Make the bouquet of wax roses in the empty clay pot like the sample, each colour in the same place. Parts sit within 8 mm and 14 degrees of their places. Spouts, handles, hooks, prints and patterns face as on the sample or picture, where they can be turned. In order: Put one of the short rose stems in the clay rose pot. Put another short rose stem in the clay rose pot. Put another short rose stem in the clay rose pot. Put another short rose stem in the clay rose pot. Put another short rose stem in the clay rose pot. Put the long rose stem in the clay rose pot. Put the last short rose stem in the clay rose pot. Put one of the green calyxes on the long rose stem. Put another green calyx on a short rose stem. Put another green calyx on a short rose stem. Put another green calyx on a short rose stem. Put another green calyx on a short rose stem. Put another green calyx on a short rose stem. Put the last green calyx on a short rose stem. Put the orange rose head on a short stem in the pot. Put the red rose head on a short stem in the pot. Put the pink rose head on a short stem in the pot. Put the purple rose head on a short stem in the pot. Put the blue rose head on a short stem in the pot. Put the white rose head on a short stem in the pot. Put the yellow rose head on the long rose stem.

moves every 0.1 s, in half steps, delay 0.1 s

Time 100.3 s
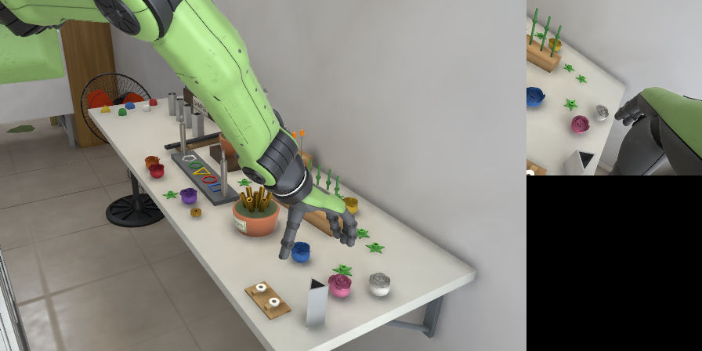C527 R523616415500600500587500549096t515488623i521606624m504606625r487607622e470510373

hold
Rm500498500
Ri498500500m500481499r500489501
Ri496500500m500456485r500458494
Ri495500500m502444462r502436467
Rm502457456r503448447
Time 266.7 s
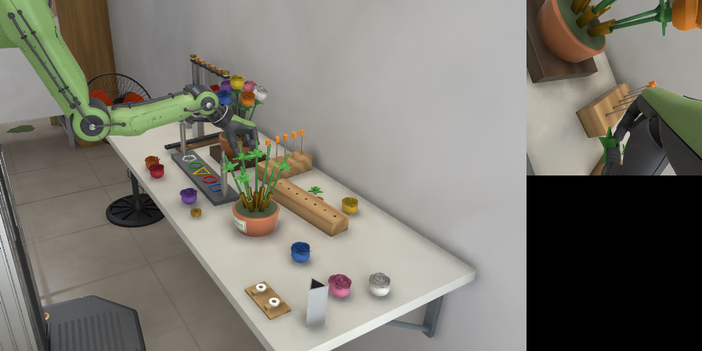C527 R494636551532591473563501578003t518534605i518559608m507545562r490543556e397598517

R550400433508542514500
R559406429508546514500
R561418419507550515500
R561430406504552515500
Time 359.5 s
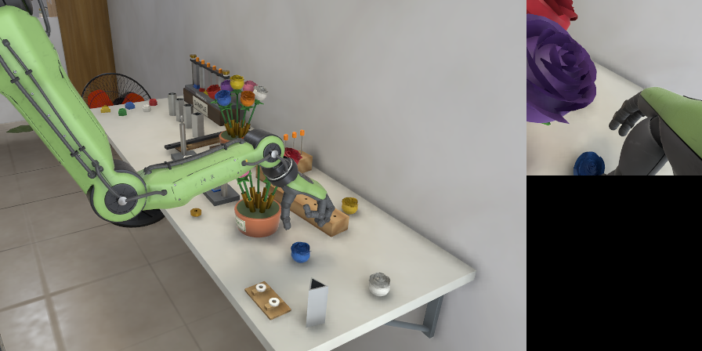C527 R525638468499600500596501528060t515509624i524584626m506584625r490540566e438596424

R497522500
R495544496499498498500
R495560496499496498500
R498562497
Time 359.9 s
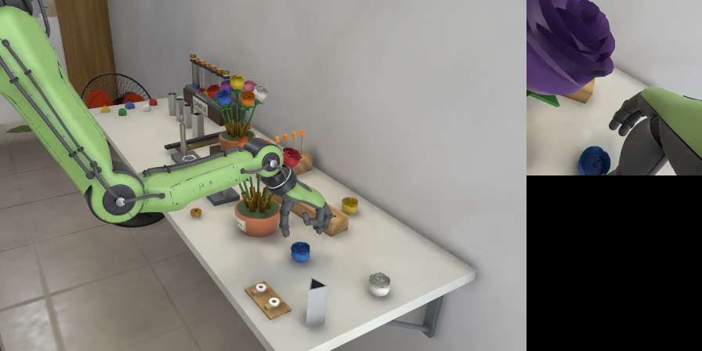C527 R524646467500600500595500530060t515509624i524584626m506584625r490540566e437596423

R499554498500498500500
R500540500t500503500i500497500m500497500
R500530500t500508500r500500499
R500522500t500503500r500499500
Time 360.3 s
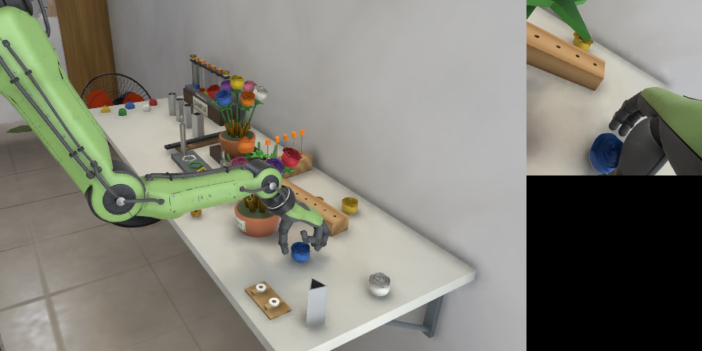C527 R524656467500600500595500531056t515512624i524582626m506582625r490540566e437596424

R500512500t500508500i500497500m500497500r500500499
Rt500498500i500499500m501500500r500500501
Ri500501500
Rt500502500i500496500m500496500
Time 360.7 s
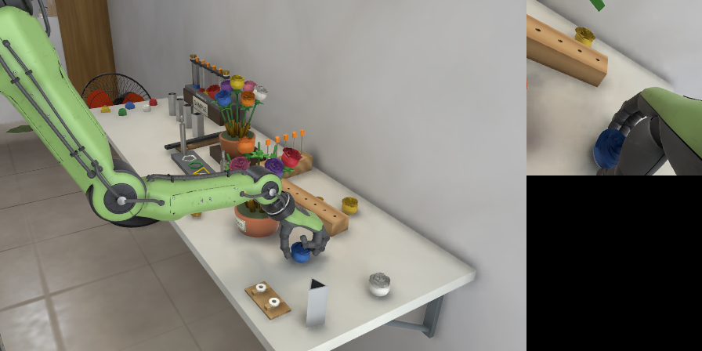C527 R524658467500600500595500531050t515515624i524580626m506581625r490540566e437596424

Ri500495500
hold
Rt500504500i500495500m500495500
Rt500504500i500495500
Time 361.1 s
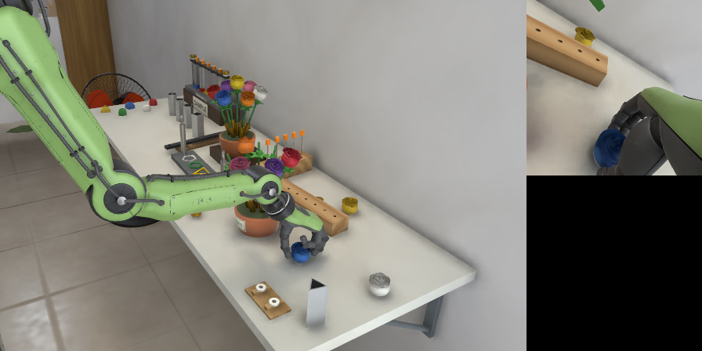C527 R524658467500600500595500531043t515518624i524575626m506576625r490540567e437596424

Ri500495500m500496500
Rt500499500i500500499m500495500
Rt500505499i500497499m500498499r500500499
Rt501517497i499492498m500494498r500500497
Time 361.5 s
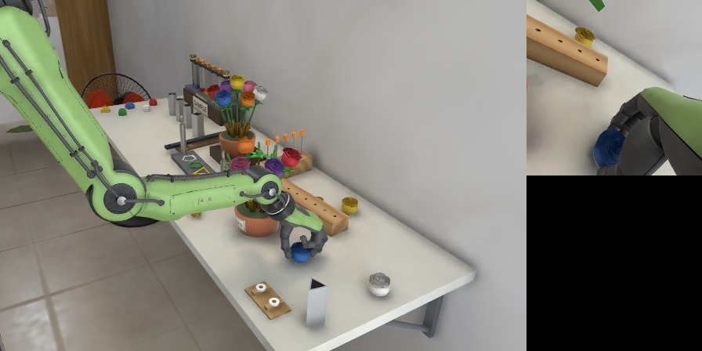C527 R524658467500600500595500531040t515517624i524573625m506572625r490540566e437596424

Rt502528493i499487497m500490496
Rt503528492i498486497m500488496r500500497
Ri498484497m499487496r500500497
Rm499486496r500500497
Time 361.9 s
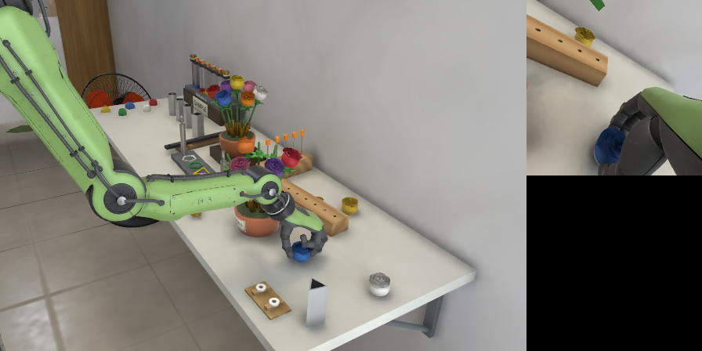C527 R524658467500600500595500531035t515523623i524573625m506572625r490540563e437596424

Rt502525493i498483496r500500497
Rr500500497
R498496501
R498476501i498484496r500501497
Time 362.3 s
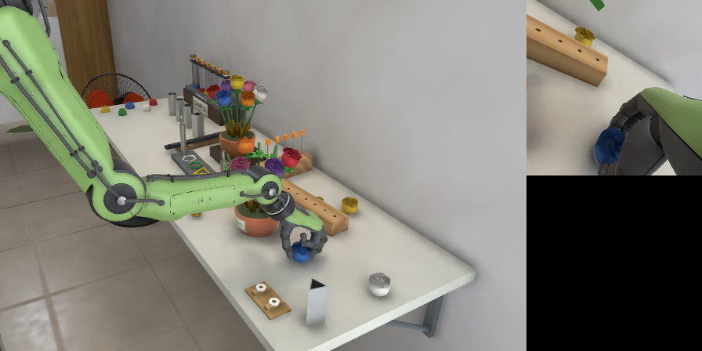C527 R524657467500600500595500531035t515522624i524572625m506572625r490540559e437596424

R500452500
R502424496497502500500
R501402489494500502500r500501499
R506388485487496503500
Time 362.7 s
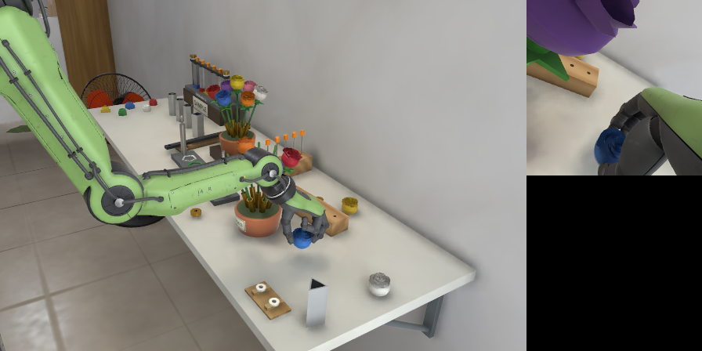C527 R524642466500600498595501530035t515522624i524572625m506572625r490541557e437596422

R513382487482490506500
R523382507480484510500r500501499
R528386529481478512500
R524400560487474513500
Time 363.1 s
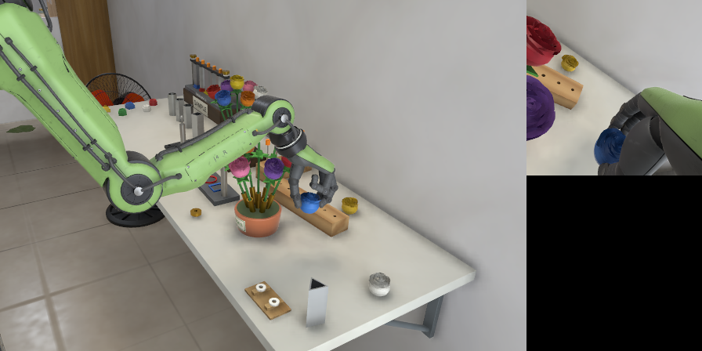C527 R528617467495599485591511540035t515522624i524572625m506572625r490543556e449590428

R517414583494472515500
R509428599497470515500
R498440608500470513500
R486452612501470512500
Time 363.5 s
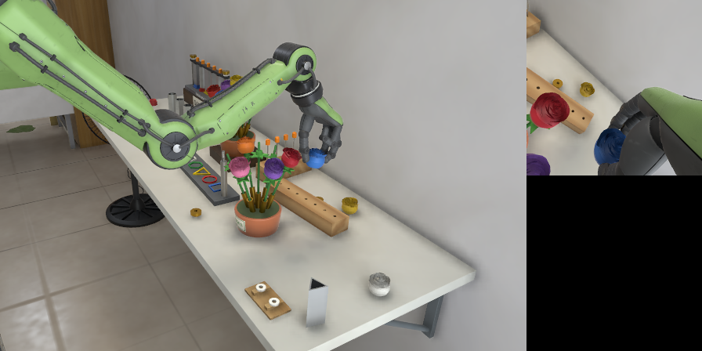C527 R530603484489597480580520556035t515522624i524572625m506572625r490543556e458579442

R476462615503470513500
R463476615501470514500
R450490612501470514500
R445510596498474514500
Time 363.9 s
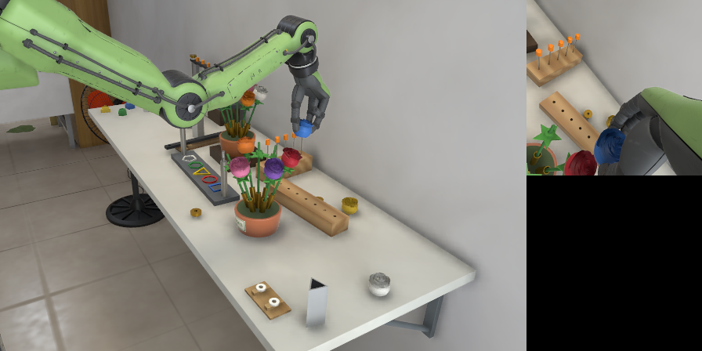C527 R522596510484596476561529574035t515522624i524572625m506572625r490543556e461564462

R445526576497478512500
R456534544499484508500
R471534518499492506500
R485522504500496503500
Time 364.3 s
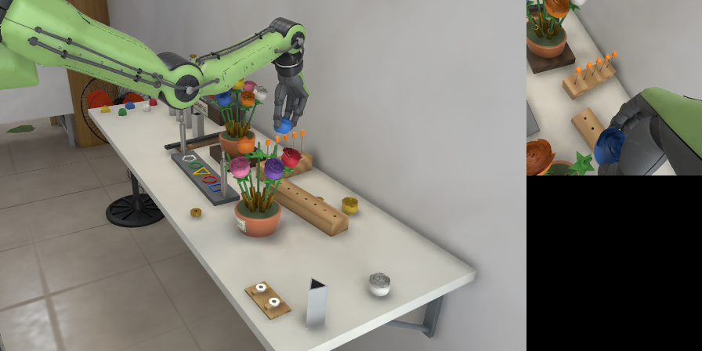C527 R513602521480594472549534580035t515522624i524572625m506572625r490543556e458561468

hold
hold
R500500500
Rt501525493
hold
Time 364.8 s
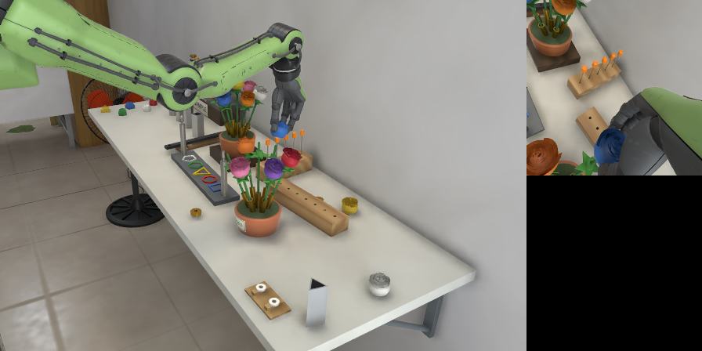C527 R512603521480594472549534580035t515522624i524572625m506572625r490543556e457561468

R500500497
hold
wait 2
R500502500
R499506498
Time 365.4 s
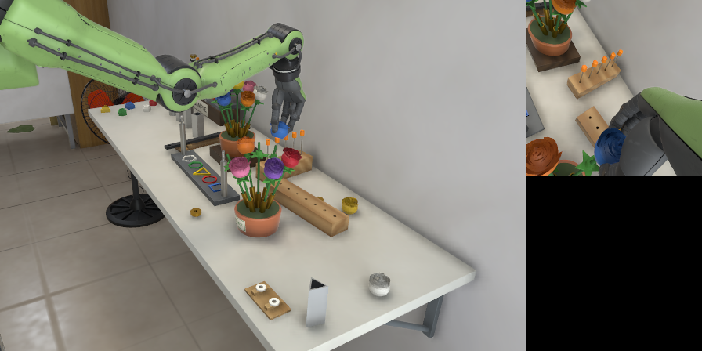C527 R512603521480594472549534580035t514522624i524572625m506572625r490543556e457562468

R496510498
R496510498
R496510498498498501500
R498510497
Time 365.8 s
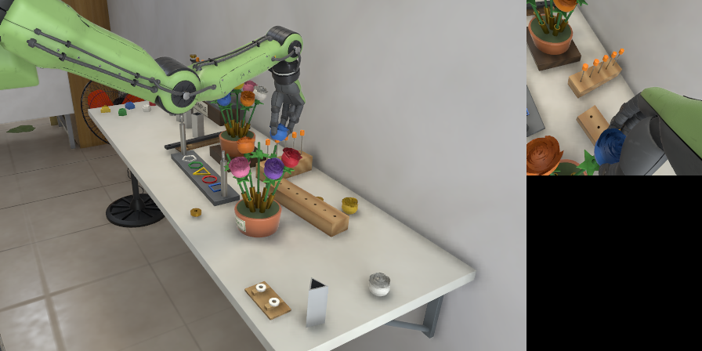C527 R512605520480594472548534581035t514522624i524572625m506572625r490543556e457563468

R498510497
R498510497
R498510497
R498508497
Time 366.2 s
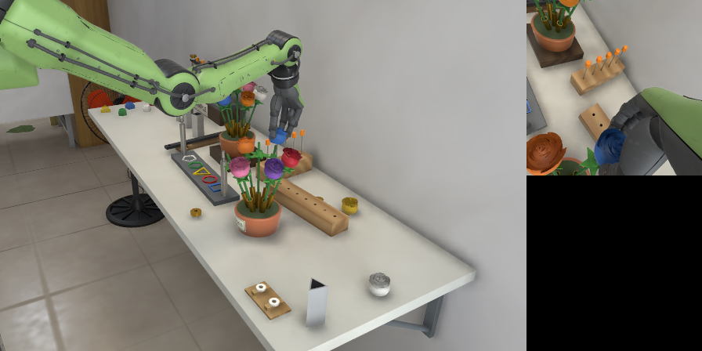C527 R511608520480594471548535581035t514522624i524572625m506572625r490543556e456564467

R498508497
R498510497
R498510497
R496512495
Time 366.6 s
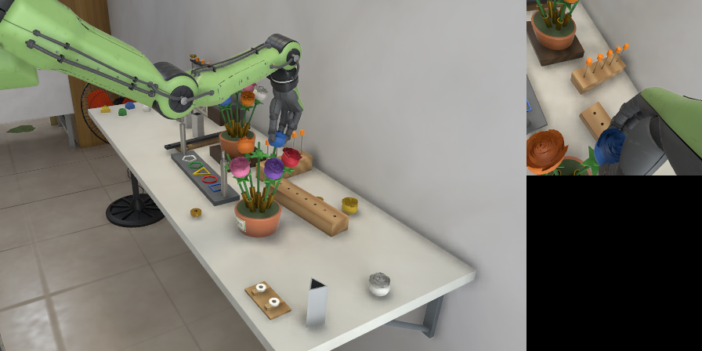C527 R511609519480594472548534581035t514522624i524572625m506572625r490543556e455565467

R495516494
R495518494
R497518492
R497518492
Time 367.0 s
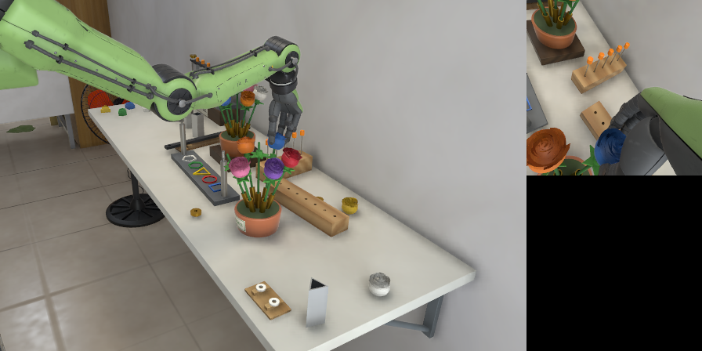C527 R510610519480594472548534581035t514522624i524572625m506572625r490543556e455566466

R495518494
R495518494
R495518494
R495518494
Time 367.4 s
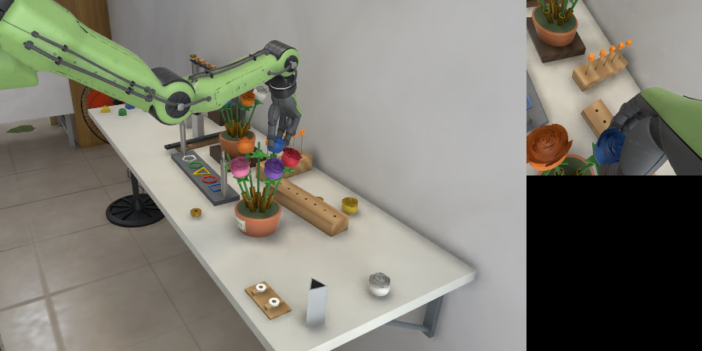C527 R510613518480594472548534581035t514522624i524572625m506572625r490543556e454568466

R495516494
hold
hold
R499506498t503520495i498487497m501490497
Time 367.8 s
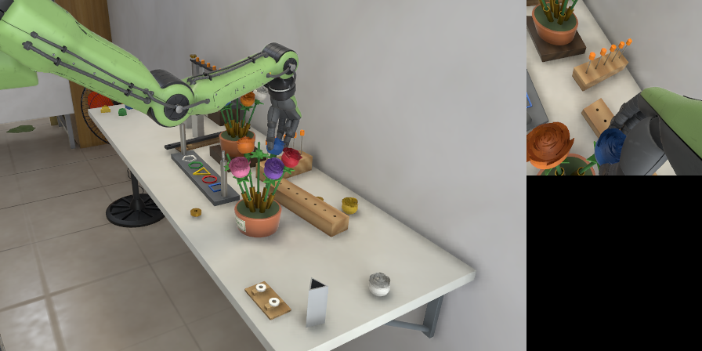C527 R510613518481594472548534581034t514522624i524572625m505572625r490543556e454568465

R500502500t501508499i499495499m500496499
R500500500t500499500i500501500m500501500
Rt499498500i500502500m499502500
Rt500498500i500503500m500503500
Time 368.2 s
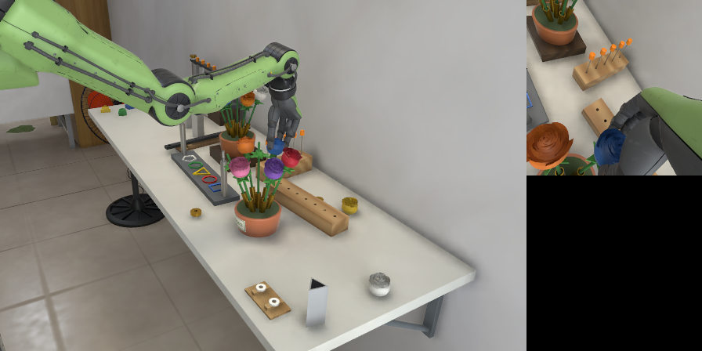C527 R510613518480594472548535581038t514520624i524573625m506573625r490543556e454568466

Rt500497500i500504500m500504500
Rt500491500i500509500m500509500r500498504
Rt501493500i500507500m501508500r500497506
Rm501505500r500497507
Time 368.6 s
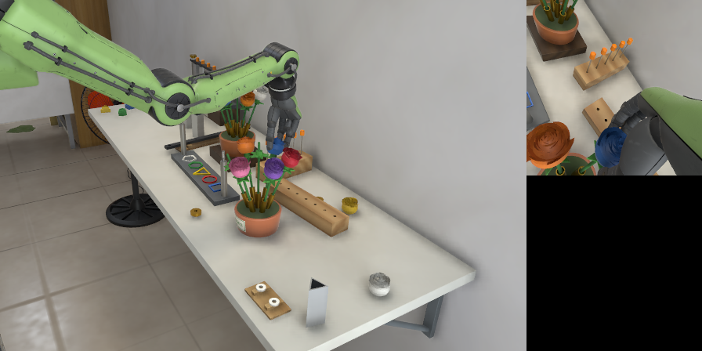C527 R510613518480594472548535581050t514514624i524580625m505580625r490542557e454568466

Rr500499506
R501494502r500500504
R506474508r500501503
R511454511500502500500t500498500i500502500m500502500
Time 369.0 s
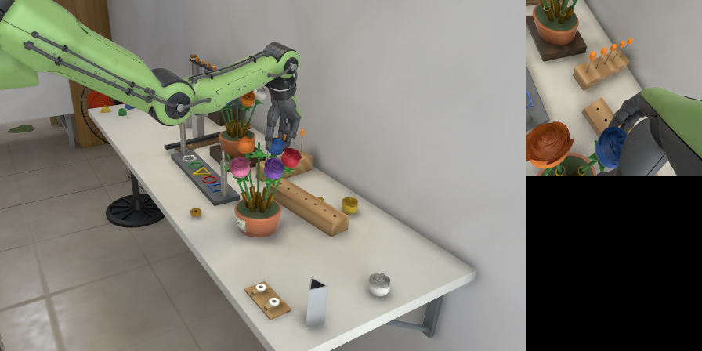C527 R510612518480594471548535581056t515512624i524582625m506583625r490540565e455566466

R522440506498508501500
R533440484497516502500
R553450444494532502500
R564468410491546505500
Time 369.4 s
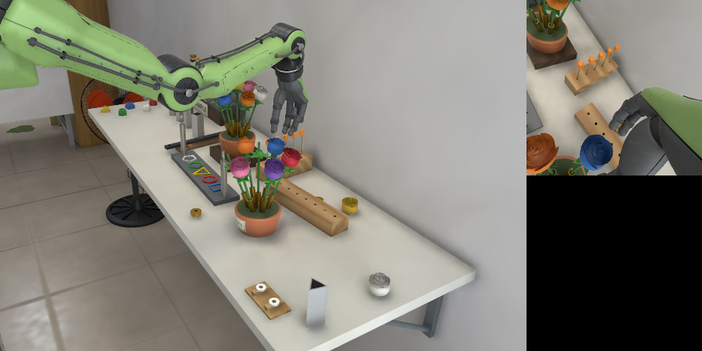C527 R516600517477593472554537575059t515510624i524584625m506584625r490541566e461560465

R562484388491554507500
R552502378489554509500
R540520375486554508500
R530532375486554508500
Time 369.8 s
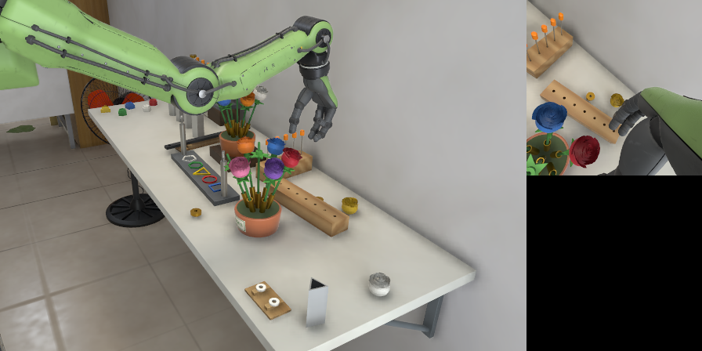C527 R526598496463590476575544550059t515510624i524584625m506584625r490541566e467560456

R521544377486552508500
R514552378485550507500
R505560379485550504500
R500564383486548501500
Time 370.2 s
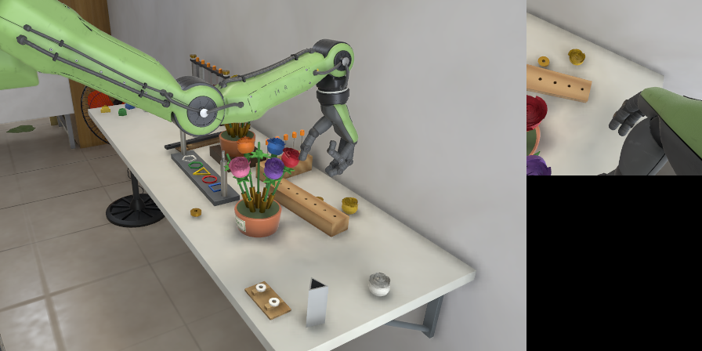C527 R531606470450585484585552513059t515510624i524584625m506584625r490541566e470565442

R499566384485548497500
R500562383485548494500
R502556379485550491500
R505546379485550487500
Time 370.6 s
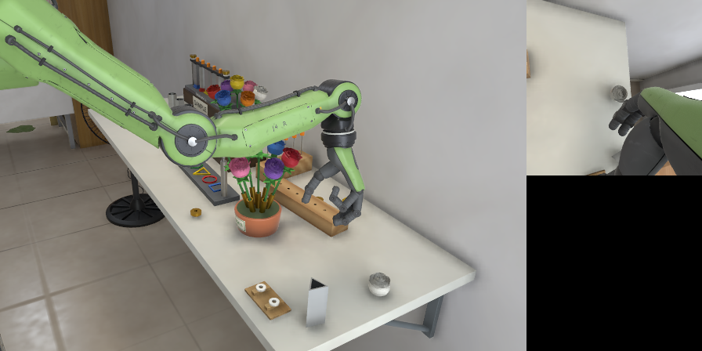C527 R532622443448585495582549471059t515510624i524584625m506584625r490541566e467575423

R508532387485546484500
R508518400488540484500
R505506422489532489500
R502500448492522493500
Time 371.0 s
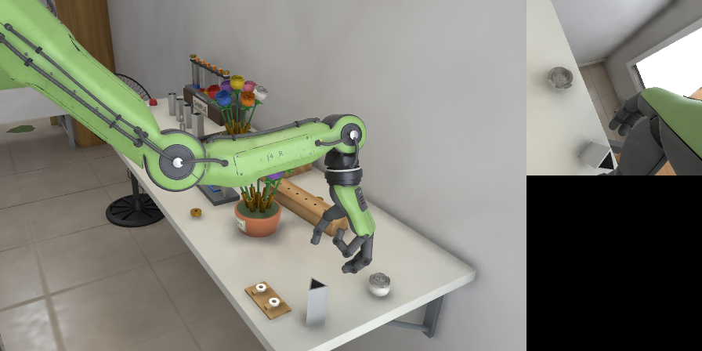C527 R534628420457590503573536442059t515510624i524584625m506584625r490541566e465577411

R500498474
hold
R497500500
hold
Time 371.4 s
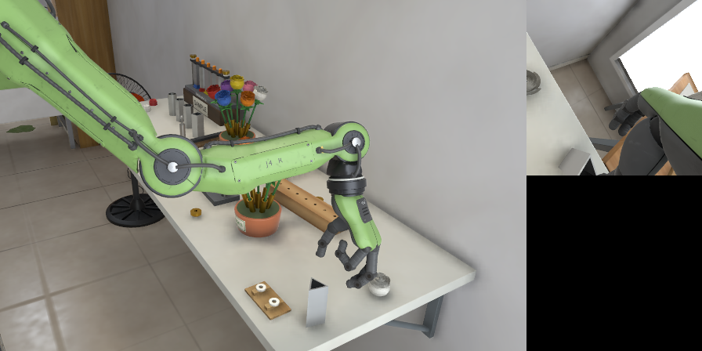C527 R534628416459591504569533436059t515510624i524584625m506584625r490541566e465577409

hold
hold
B501500506
B504500520
B507500539
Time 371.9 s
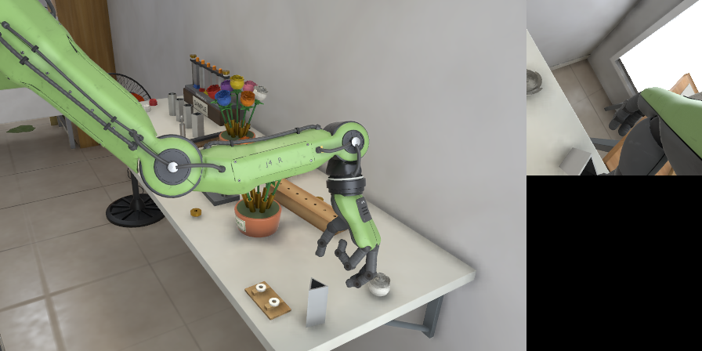C527 R535628419459591503570533437059t515510624i524584625m506584625r490541566e466577411

R502500506 B510501556
B511501566
R499500506 B512501570
B512501568
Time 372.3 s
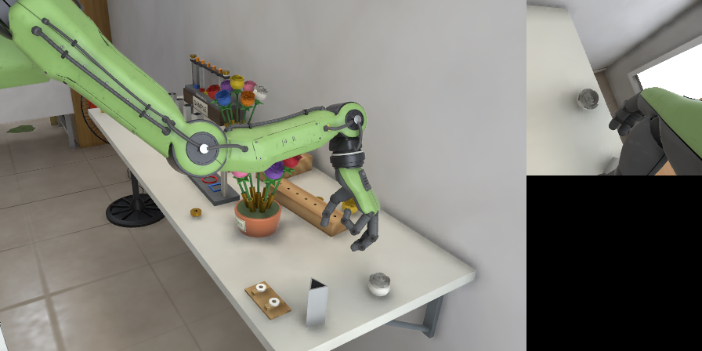C527 R541628451459591496580534450059t515510624i524584625m506584625r490541566e474577431

B511501561
B509501548
R500500497 B506500530
hold
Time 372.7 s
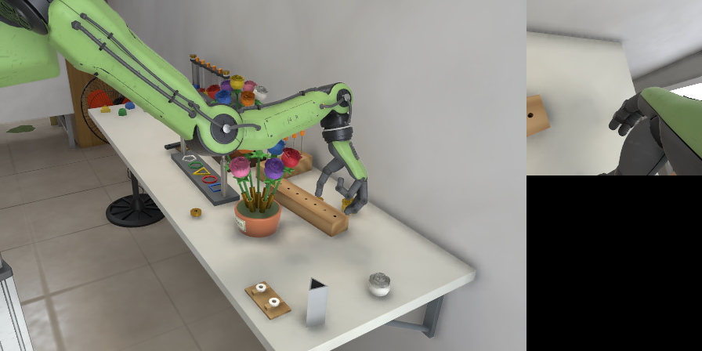C527 R542628477460591490586534462059t515510624i524584625m506584625r490541566e478577446

R501498494
hold
R500500500
hold
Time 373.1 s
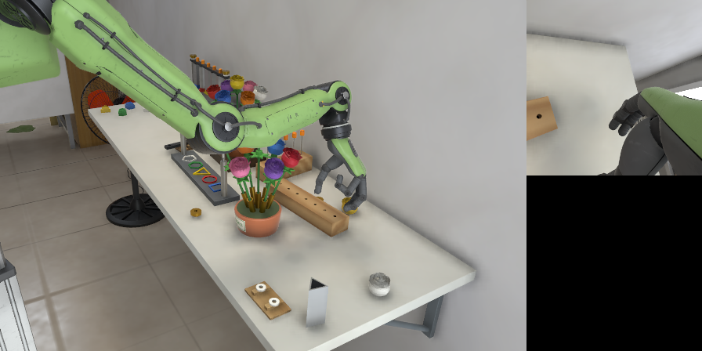C527 R542628477460591490586533462059t515510624i524584625m506584625r490541566e479577449

hold
hold
hold
R510508480501506494500
